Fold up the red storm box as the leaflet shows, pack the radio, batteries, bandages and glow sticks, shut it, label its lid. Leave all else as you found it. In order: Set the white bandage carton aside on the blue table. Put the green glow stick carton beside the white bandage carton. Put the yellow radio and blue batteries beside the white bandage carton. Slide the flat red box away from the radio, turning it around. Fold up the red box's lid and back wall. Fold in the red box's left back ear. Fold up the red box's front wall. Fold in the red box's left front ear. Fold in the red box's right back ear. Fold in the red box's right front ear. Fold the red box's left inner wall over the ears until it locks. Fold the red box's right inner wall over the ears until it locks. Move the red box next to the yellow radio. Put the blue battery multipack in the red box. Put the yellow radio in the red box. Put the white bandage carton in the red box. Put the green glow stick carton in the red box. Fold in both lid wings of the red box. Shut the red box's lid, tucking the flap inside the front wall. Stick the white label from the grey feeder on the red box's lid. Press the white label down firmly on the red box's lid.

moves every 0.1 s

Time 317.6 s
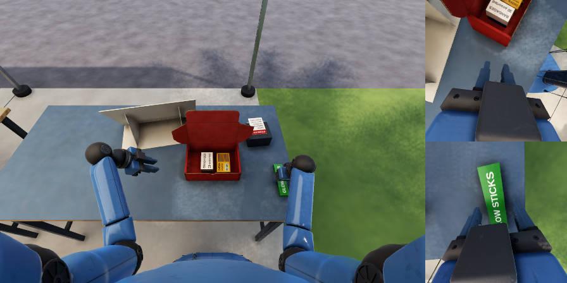C554 R580709346500598521600500501071e557653257 L440676346553581525534507406028e438653261 E500554

R500511504
R500505502
hold
hold
R500500500500500500467
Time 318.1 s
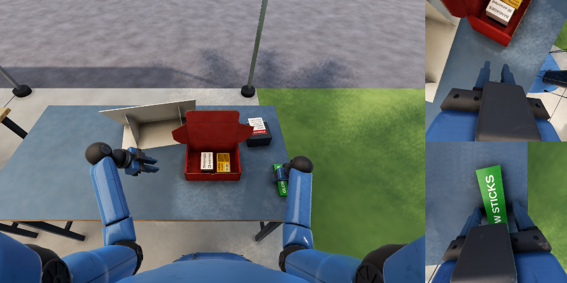C554 R580712347500598521600500501071e557653258 L440676346553581525534507406028e438653261 E500554

hold
hold
hold
hold
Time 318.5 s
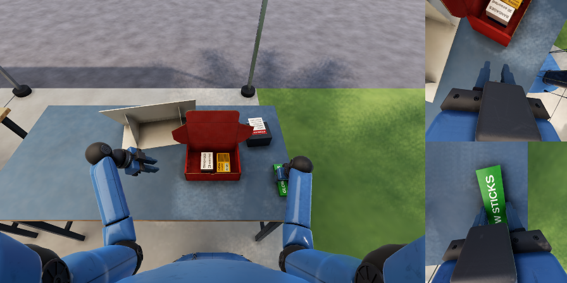C554 R580712347500598521600500501042e557653258 L440676346553581525534507406028e438653261 E500554

hold
R499498500
R497488500500498500494
R494476501500494500500
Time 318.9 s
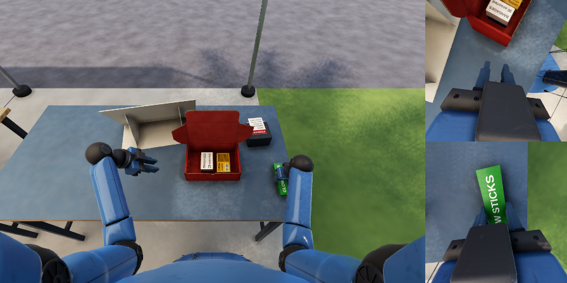C554 R579708347499598521600500503041e557653258 L440676346553581525534507406028e438653261 E500554

R488467502500488500500
R483463503500484500500
R481465503499483500500
R479468504499482500500
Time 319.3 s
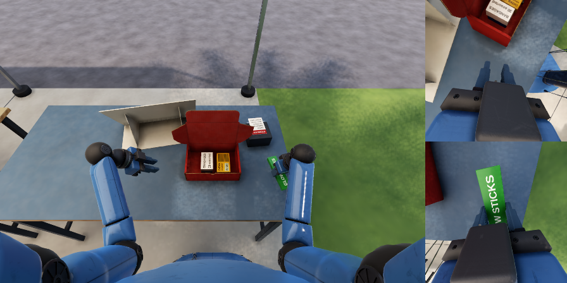C554 R572693349495598520596500527041e557653260 L440676346553581525534507406028e439653261 E500554

R475474504500482501500
R471481505500482501500
R468488505500482500500
R464493505500482500500
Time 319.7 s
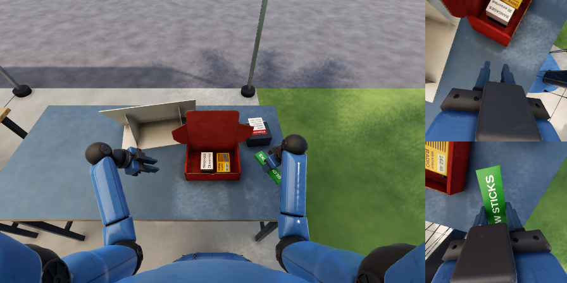C554 R559686351489598518585500552041e556652264 L440676346553581525534507406028e438653261 E500554

R461497505500482500500
R461500505500482501500
R460501505500482501500
R460500506500483500500
